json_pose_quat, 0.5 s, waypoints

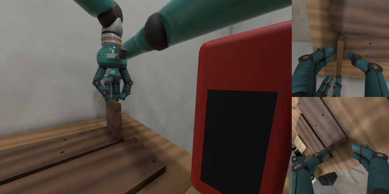R 619 -169 132, -35 27 -90, 73 -52 -45, 58, tips 0 -40 144, 12 35 147, -12 35 146. L 491 -147 160, 1 -2 -100, -1 100 -2, 31, tips 0 24 145, 12 -24 147, -12 -23 146. Base. Camera 172 -52 199, 82 -56 -14, -57 -83 0
{"right": {"position": [0.619, -0.169, 0.132], "rotation": [0.206, -0.866, -0.445, 0.099], "gripper": 0.058, "thumb": [0.000, -0.040, 0.144], "index": [0.012, 0.035, 0.147], "middle": [-0.012, 0.035, 0.146]}, "left": {"position": [0.491, -0.147, 0.160], "rotation": [0.005, -0.006, 1.000, -0.008], "gripper": 0.031, "thumb": [0.000, 0.024, 0.145], "index": [0.012, -0.024, 0.147], "middle": [-0.012, -0.023, 0.146]}, "base": [0.000, 0.000, 0.000]}

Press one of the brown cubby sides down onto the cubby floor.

{"right": {"position": [0.620, -0.168, 0.130], "rotation": [0.208, -0.866, -0.444, 0.099], "gripper": 0.053, "thumb": [0.000, -0.034, 0.148], "index": [0.012, 0.037, 0.147], "middle": [-0.012, 0.037, 0.146]}, "left": {"position": [0.492, -0.147, 0.159]}}
